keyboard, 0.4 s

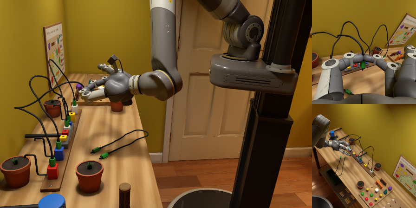R -216 263 802, -91 23 35, 30 -22 93, 0, tips 0 -14 158, 30 115 165, 0 8 161, -30 108 169. Camera 481, 2 35 94, 100 -6 0

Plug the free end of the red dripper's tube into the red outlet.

> a61 f57 w19 k6 e1 j18 thumb 0 1 -2 index 0 -5 2 middle 0 -3 -3 ring 0 -2 1
